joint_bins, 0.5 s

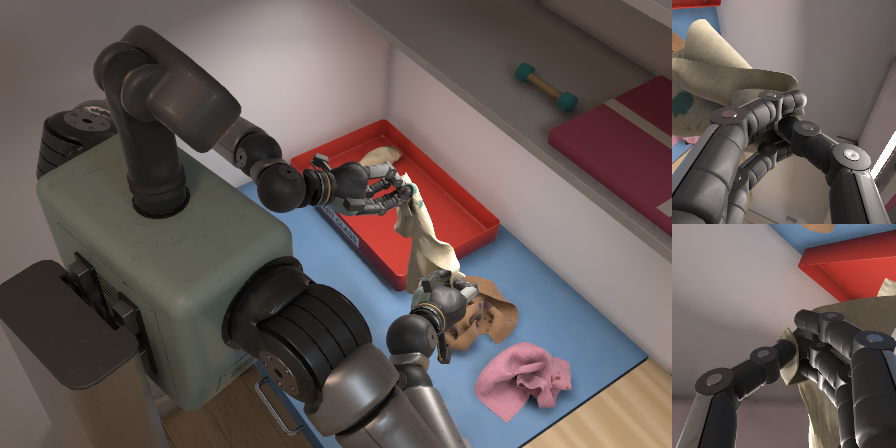R joints 2 57 -52 136 32 -44 -88, 500 -171 275, 88 23 -41, -42 79 -45, 0, tips 0 0 140, 23 18 147, 0 13 149, -23 18 147. L joints 64 36 -85 139 -16 -85 -86, 501 -16 414, 87 -32 -37, 35 -13 93, 0, tips 0 4 145, 23 7 143, 0 -13 148, -23 6 143. Torso joints 891. Base. Camera -284 -606 1349, 50 47 -73, 69 -73 1

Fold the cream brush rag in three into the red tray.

133 131 130 137 126 109 110 0 128 128 128 128 128 128 128 128 128 128 128 128 158 143 103 131 124 155 149 0 128 128 128 128 128 128 128 128 128 128 128 128 128 128 128 128
